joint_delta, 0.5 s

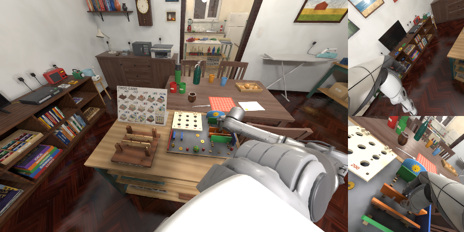R joints -36 58 14 111 33 -60 59, 311 -692 72, -7 9 -99, 65 -75 -11, 2, tips 17 41 134, 26 59 135, 6 59 135, -11 41 66. L joints 119 128 -87 132 -86 84 -137, 353 418 493, -1 0 -100, -97 -26 1, 104, tips 9 10 133, 25 -112 135, 6 -113 135, -11 -113 131. Torso joints 793. Base. Head -42 42. Camera 113 -57 719, 55 -50 -67, -67 -74 0

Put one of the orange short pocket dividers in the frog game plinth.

R493508512509512492500499t501512496i498493497m500494497r500501499 B500500500
